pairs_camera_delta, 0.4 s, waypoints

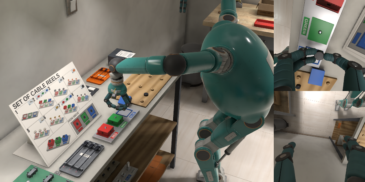R 308 -549 2379, 0 85 53, -25 51 -82, 126, tips 0 -75 146, 12 74 147, -12 74 147. L -92 86 1767, 0 85 53, -98 -11 18, 16, tips 0 18 129, 12 -14 131, -12 -16 131. Base. Camera 1058, 0 -85 -53

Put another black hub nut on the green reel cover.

R: position x=+0 y=+0 z=+0 | L: position x=-11 y=+32 z=-42 rotation rx=-0.2 ry=-12.1 rz=-7.3 grip=-15 thumb thumb_x=+0 thumb_y=-3 thumb_z=-1 index index_x=+0 index_y=+3 index_z=-1 middle middle_x=+0 middle_y=+4 middle_z=-2 | base forward=+0 left=+0 turn_left=+0.0
